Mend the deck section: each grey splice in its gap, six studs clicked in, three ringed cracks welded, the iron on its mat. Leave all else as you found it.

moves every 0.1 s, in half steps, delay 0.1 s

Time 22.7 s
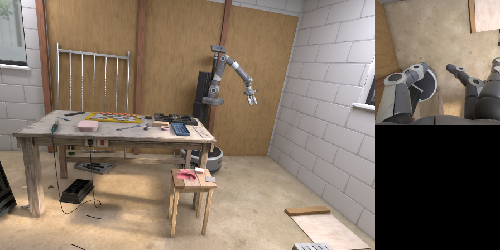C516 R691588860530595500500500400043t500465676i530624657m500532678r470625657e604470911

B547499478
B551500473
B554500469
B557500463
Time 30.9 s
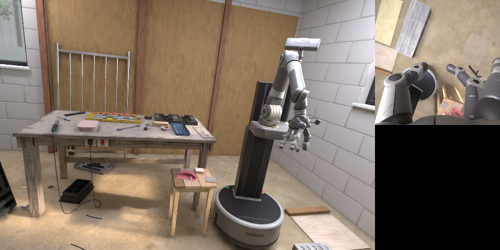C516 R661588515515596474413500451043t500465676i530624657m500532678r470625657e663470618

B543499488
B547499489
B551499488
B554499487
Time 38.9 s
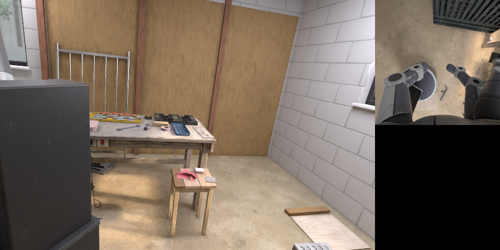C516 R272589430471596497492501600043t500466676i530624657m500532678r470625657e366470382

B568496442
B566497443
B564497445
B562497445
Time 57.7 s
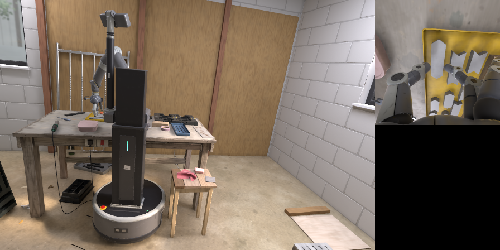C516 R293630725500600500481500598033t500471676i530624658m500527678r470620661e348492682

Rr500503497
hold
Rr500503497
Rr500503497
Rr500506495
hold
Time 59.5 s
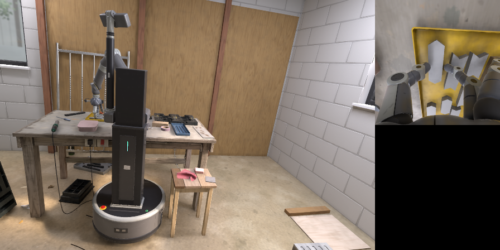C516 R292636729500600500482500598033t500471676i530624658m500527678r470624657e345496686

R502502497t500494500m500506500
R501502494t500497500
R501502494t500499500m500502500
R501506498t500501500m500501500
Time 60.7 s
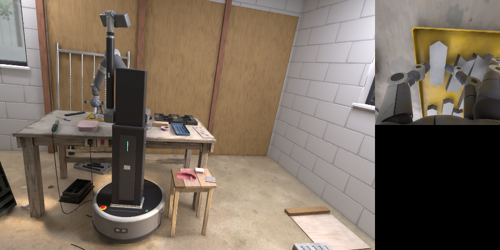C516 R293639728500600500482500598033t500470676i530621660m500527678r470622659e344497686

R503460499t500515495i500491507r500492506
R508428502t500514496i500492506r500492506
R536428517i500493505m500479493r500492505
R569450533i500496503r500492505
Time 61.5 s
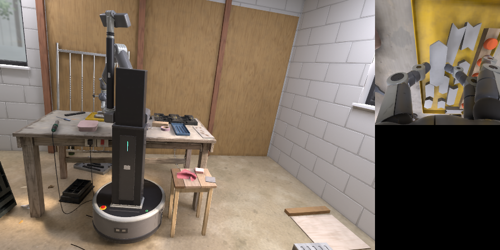C516 R312624736500600500482500598032t500471675i530609670m500526678r470604672e360485685

R601500545
R601498545
R601498545
R599500544e533494515
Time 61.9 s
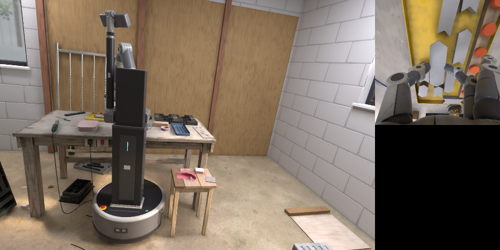C516 R334624746500600500481500598032t500471675i530608670m500526678r470595676e370483689

R599500544e530498516
R599500544
R601498545
R601498545
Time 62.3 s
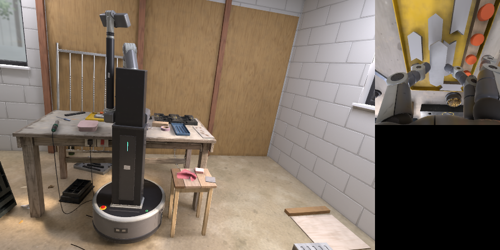C516 R356624756500600500481500598032t500471675i530608670m500526678r470595676e378482693

R601500545
R599500544
R599498544
R601498545
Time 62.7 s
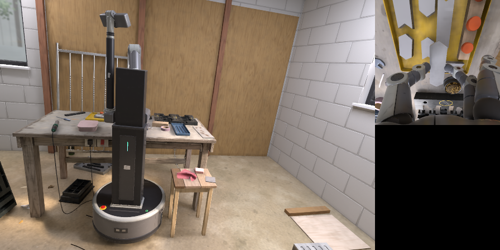C516 R379624766500600500481500598032t500471675i530608670m500526678r470595676e386483699

R601500545
R599500544
R599500544
R599500544
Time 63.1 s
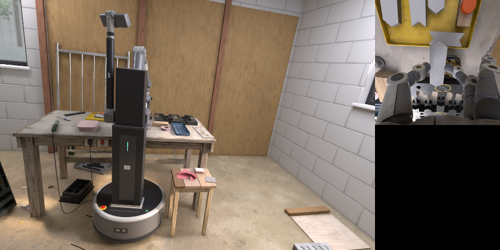C516 R401624775500600500482500598032t500471675i530608670m500526678r470595676e395486705

R601498545
R601498545
R600500543
R600500543
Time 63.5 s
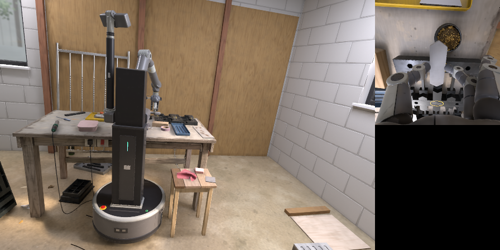C516 R423624785500600500482500598032t500471675i530608670m500526678r470595676e404491713

R599498544
R601498545
R601500545
R601500545
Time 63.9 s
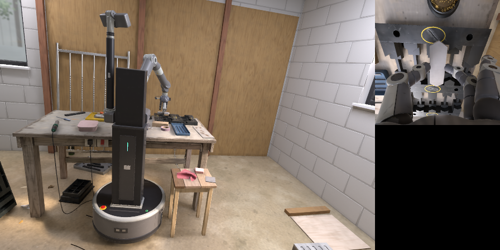C516 R446624795500600499482501598032t500471675i530608670m500526678r470595676e415499720

R599500544e545552534
R599500544
R598500546
R599500544
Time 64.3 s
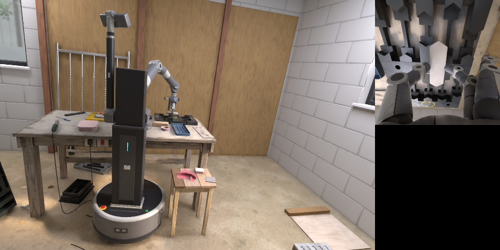C516 R468624805500600499482501598032t500471675i530608670m500526678r470595676e426511727

R593500540
R585500538
R572510532
R554530523
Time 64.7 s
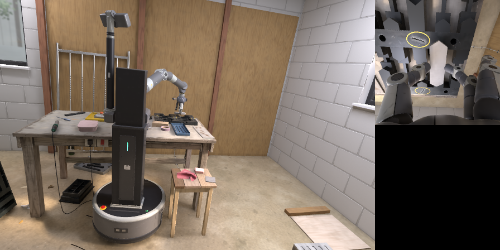C516 R489624814500600499482501598032t500471675i530608670m500526678r470595676e439529733

R533534515
R514518508
hold
hold
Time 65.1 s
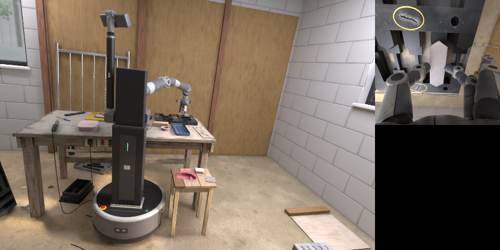C516 R497630817500600499482500598032t500471675i530608670m500526678r470595676e445543735

hold
hold
R500498500500498500500
hold
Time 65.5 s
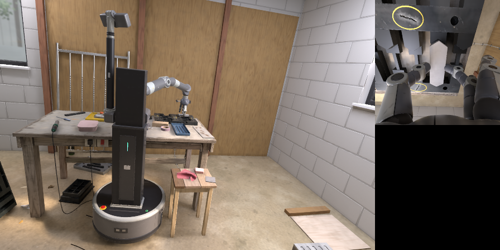C516 R497629817500600500482500598032t500471675i530608670m500526678r470595676e445542735

hold
hold
R498502499501500498500
R499504497501500494500
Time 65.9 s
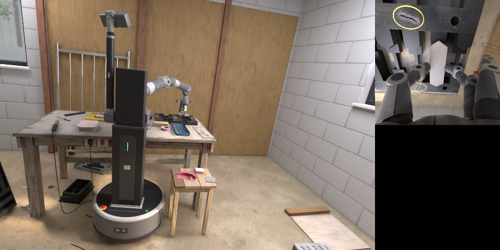C516 R497629817500600500481500598032t500471675i530608670m500526678r470595676e445542735

R498504499501500491500
R497506501501500491500
R496504500501500494500
R494502499501500498500
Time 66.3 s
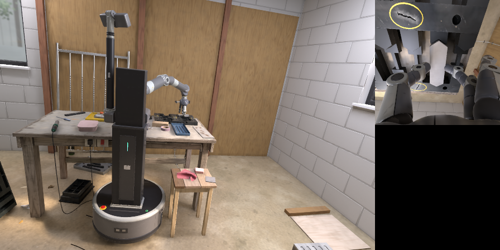C516 R497631817506600501481501598032t500471675i530608670m500526678r470595676e442538735

R497502501500500504500
R502506501499500509500
R503512499498500508500
R503514499500500504500
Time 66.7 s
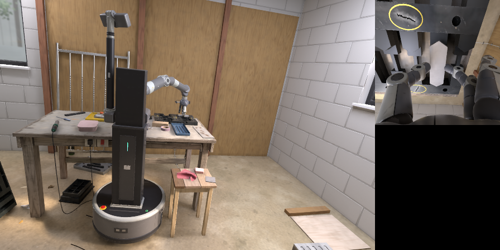C516 R496632817502600500481500598032t500471675i530608670m500526678r470595676e443539735

R502514501501500503500
R502512501
R500508500
hold
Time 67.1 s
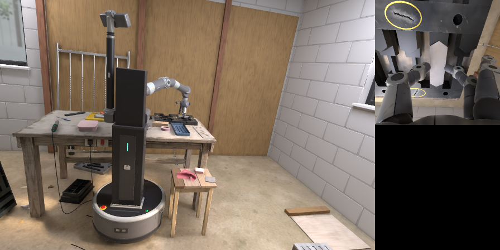C516 R497635817500600500481500598032t500471675i530608670m500526678r470595676e445543735

hold
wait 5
R501500498499500502500t500506498m500490497
Rt500499500m500499500
R500500500t500498500m500501500
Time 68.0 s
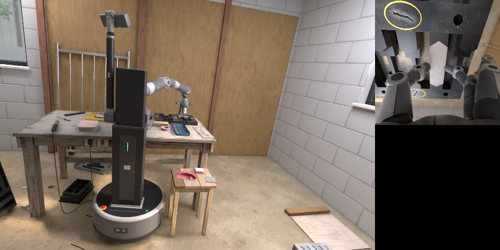C516 R497635817500600500481500598032t500471675i530608670m500527678r470595676e445544735

Rt500497500m500503500
R500498500m500503500
R498490499t500501500i500501499m500500499r500502499
R495460497i500503498m500499500r500505498
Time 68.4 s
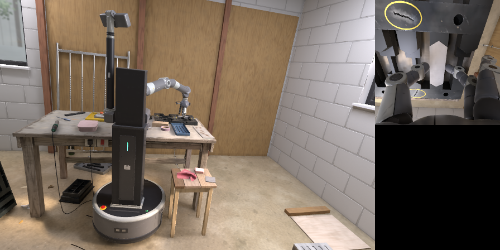C516 R497635817500600500481500598038t500468675i530608670m500529678r470595676e445544735

R486436496t500501500i500507495m500499500r500515492
R461448488i500511492r500517491
R431478479i500507495m500501500r500516490
R412492475i500506495r500514490
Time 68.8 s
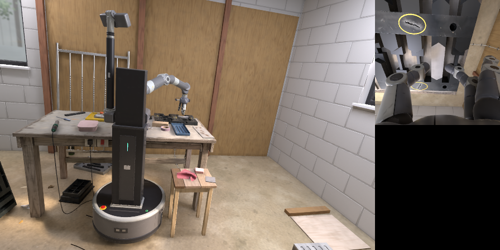C516 R493625816500600500481500598037t500469675i530613667m500529678r470607670e442534734

R404494469i500505495r500512491
R399498466r500509493
R398500468i500505496r500505496
R397498470i500506495
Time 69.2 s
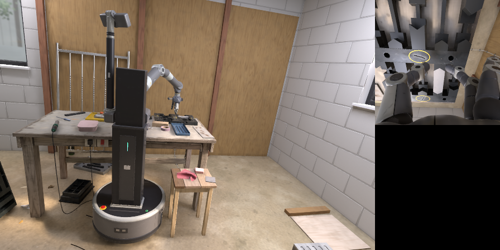C516 R472624809500600501481499598037t500469675i530616664m500530678r470623659e429515729

R398498468r500501499
R398498468i500505496
R398500468i500505496
R398500468e443468479
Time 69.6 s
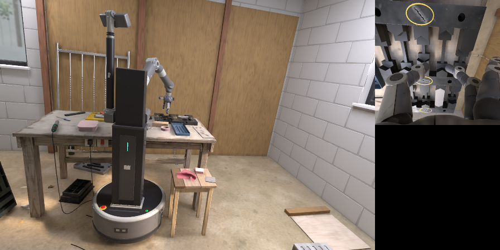C516 R449624803500600500481500598037t500469675i530620661m500530678r470624657e417504724

R399500469
R397498470i500502498
R398498468
R398500468
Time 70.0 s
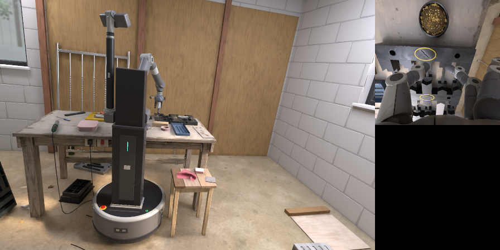C516 R426624796500600500481500598037t500469675i530623659m500530678r470624657e405496719

R398500468
R398500468
R398498471
R398500468
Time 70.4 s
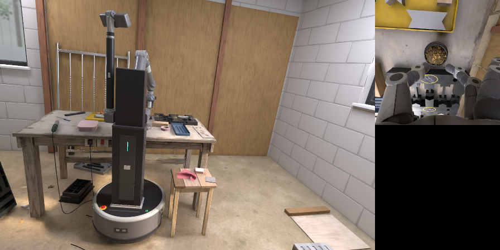C516 R403624789500600500481500598037t500469675i530623659m500530678r470624657e395492713

R398500468
R398500468
R398500468
R398498471
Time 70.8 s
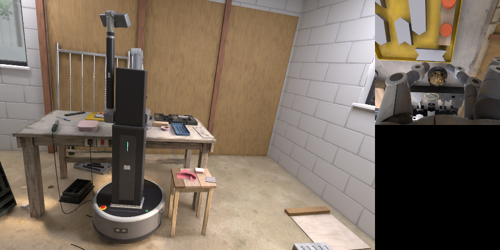C516 R380624782500600500481500598037t500469675i530623659m500530678r470624657e385489708

R399498469
R398500468
R398500468
R398500468
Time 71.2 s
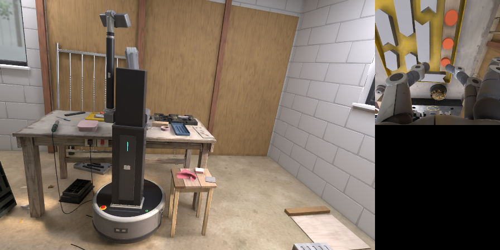C516 R358624775500600500481500598037t500469675i530623659m500530678r470624657e376489704

R398500468
R398500468
R398500468
R398500471e449514483
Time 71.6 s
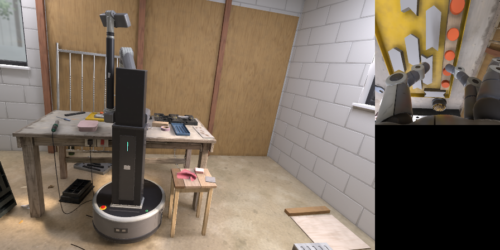C516 R335624768500600500481500598037t500469675i530623659m500530678r470624657e367490701

R399500469
R398498468
R398500468
R399500469
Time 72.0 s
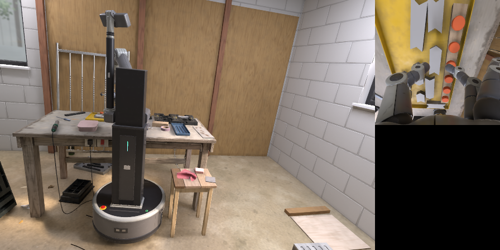C516 R312624762500600500481500598037t500469675i530623659m500530678r470624657e356494697

R398502468
R415514474
R445536483
R475538492
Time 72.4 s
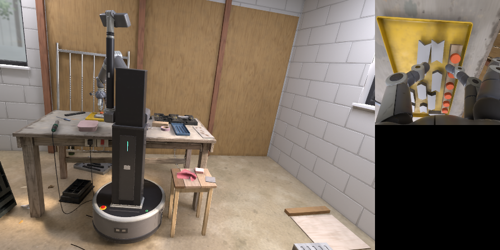C516 R291625755500600500481500598037t500469675i530623659m500530678r470624657e346500695

R492520498
hold
hold
hold
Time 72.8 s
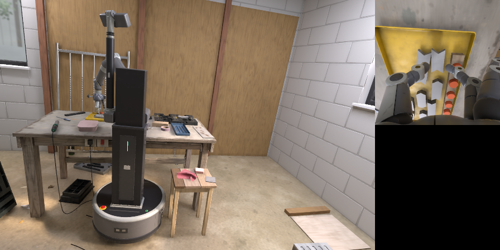C516 R287630754500600500481500598037t500469675i530623659m500530678r470624657e343504696

hold
hold
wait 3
R490516508500502500500t500497500m500502500
R480532514
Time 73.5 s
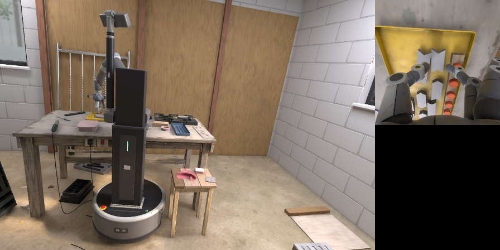C516 R287630754500600500481500598038t500469675i530623659m500530678r470624657e343504696

R484530511
R495516504
R503506499m500502501
hold
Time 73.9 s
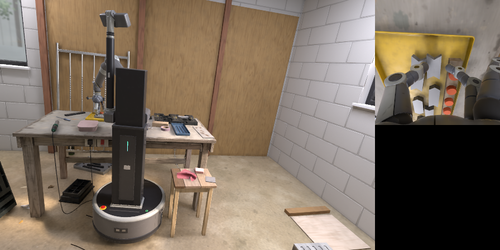C516 R284635756500600500482500598040t500467675i530623659m500530677r470624657e340509698

R502504492t500499501m500503501
R505504484t500498501
R504504482m500503501
R504506482m500501500
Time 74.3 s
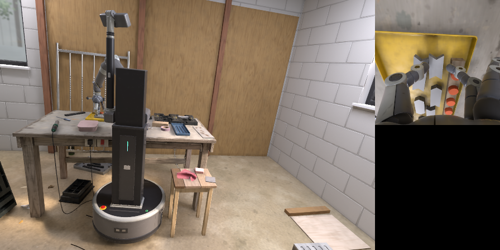C516 R285635754500600500482500598041t500468675i530623659m500532678r470624657e340508698

R505506480
R505504480t500496502m500499500
R504504486t500495502
R501504494
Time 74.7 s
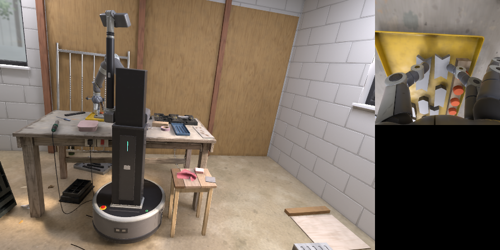C516 R285635751500600500482500598042t500467675i530623659m500533678r470624657e341506696

R501498498t500495501
R502492501
R499478513t500498500
R496468526t500501500
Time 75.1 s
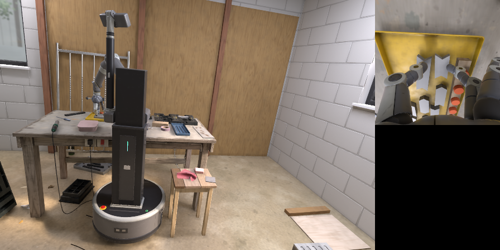C516 R286634751500600500482500598046t500463677i530623659m500532678r470624657e341505695

R496478521t500502499
Rt500503499
hold
Rt500501500
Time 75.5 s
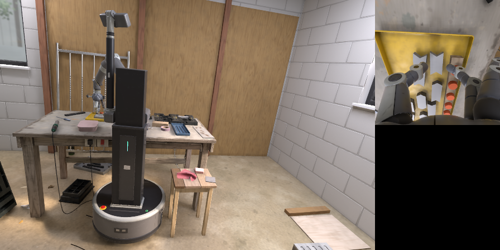C516 R285630754500600500482500598044t500465676i530623659m500532678r470624657e342505696

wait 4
R510508504500498500500t500505500i500502498m500495500
R516516505
R512518503500498500500t500505500m500495500
R504518500m500497499
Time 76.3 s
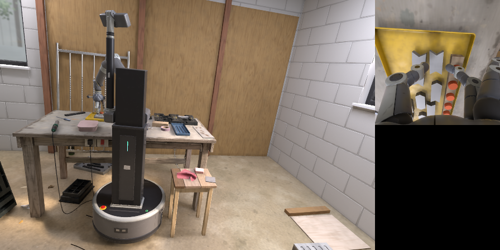C516 R287632755500600500481500598038t500468676i530622659m500529678r470624657e342505697

R501516498t500508498i500500499m500488497r500496504
R501514498t500502500i500504496m500498500r500501500
R503508495m500501501
R504504490t500497501i500505496m500506502
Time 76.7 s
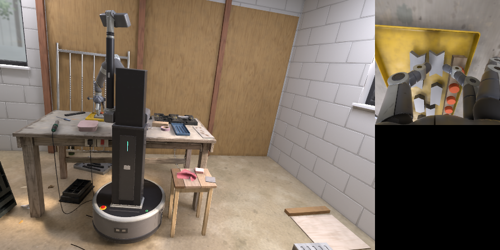C516 R287636755500600500480500598024t500474675i530620662m500521677r470623658e341507698

R503500488t500497501i500505496m500505501
R502500485t500497500m500503500
R502500485i500501499m500502500
R503500488i500501499
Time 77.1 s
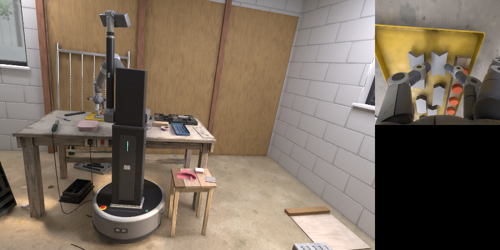C516 R288636752500600500480500598033t500471676i530624658m500527678r470624658e342505696

R502500492m500501500
R501502498t500495500m500505500
Rm500506500
R501502503t500495500
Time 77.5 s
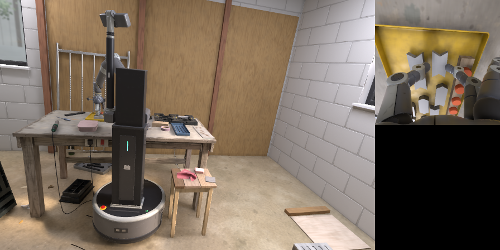C516 R288636750500600500480500598036t500470676i530623659m500529678r470624658e342505696

R500502504m500501500
hold
R499506502
R500510500t500504500m500496500
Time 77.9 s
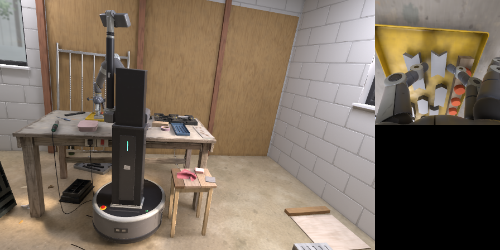C516 R288637751500600500480500598044t500466676i530623659m500533678r470624658e342505696

R500510500m500495500
R500508500t500505500m500495500
Rt500505500m500495500
Rt500505499i500501499m500492498r500499500
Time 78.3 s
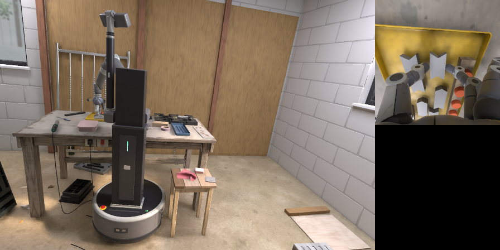C516 R288639751500600500480500598037t500469676i530623659m500529678r470624658e341506697

Rt500511497i500497502m500482494r500496503
Rt500517494i500493505m500473489r500493506
R502494501t500514495i500491507m500478492r500493506
R502462501t500515496i500494505r500494504
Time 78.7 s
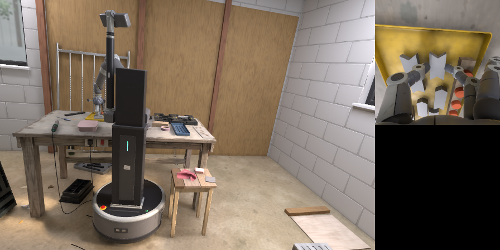C516 R288639751500600500480500598032t500471675i530617663m500526677r470617664e341506697

R508432502t500514496i500497502m500479493r500494504
R534430514i500499501
R562448529r500493504
R582474538t500513496i500497502m500480493r500493504
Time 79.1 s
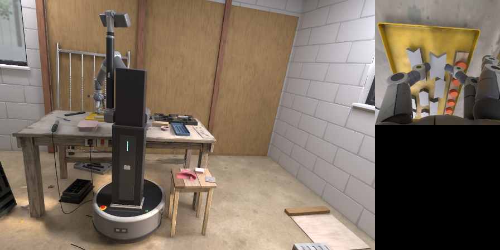C516 R291627752500600500480499598032t500471675i530609669m500527677r470610669e346500694

R592492542i500498501r500493504
R595500544m500480494r500494503
R594500546i500498501r500494503
R597498545i500496502
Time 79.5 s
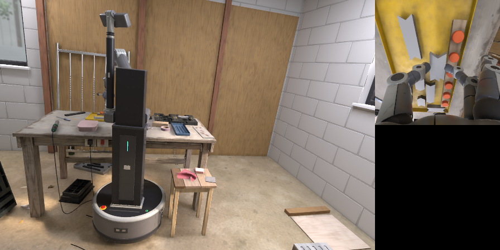C516 R310624761500600500480500598032t500471675i530607671m500527677r470602673e356494698

R595498544m500481494r500495502
R595498544t500512497i500496502
R595500544t500511497i500496502m500482494r500496501e532496517
R595500544i500496502
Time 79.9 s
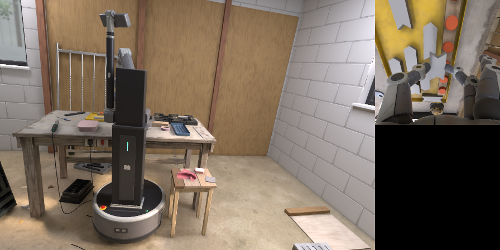C516 R332624771500600500480500598032t500471675i530603673m500527678r470596676e365492702

R595500544i500496502m500483495
R597500545i500496502
R595500544501502498500m500484495
R595500544t500510497i500497501
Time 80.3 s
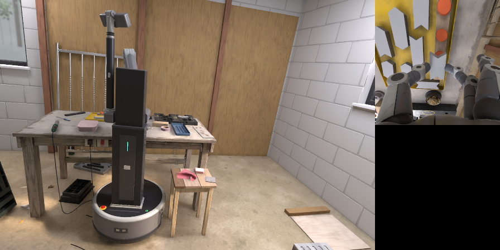C516 R353624781500600500480500598032t500471675i530599675m500527678r470594676e373492707

R595498544
R597498545
R595500544i500499500
R593500543
